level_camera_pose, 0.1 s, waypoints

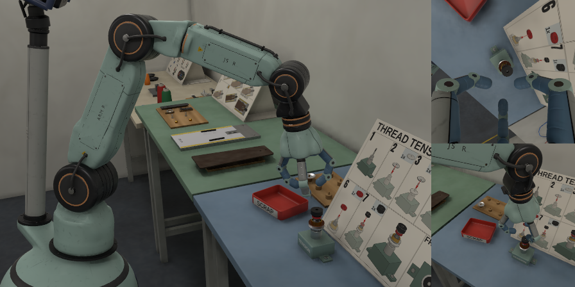R 183 504 987, 17 99 -3, 73 -14 -67, 42, tips 0 -29 132, 25 14 132, -25 14 132. Base. Camera 661, -2 36 93, 100 5 0
R546626497517599497573486433042t500500500i500500500m500500500 B500500500

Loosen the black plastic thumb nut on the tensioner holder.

R550633497503600500574497433042t500500501
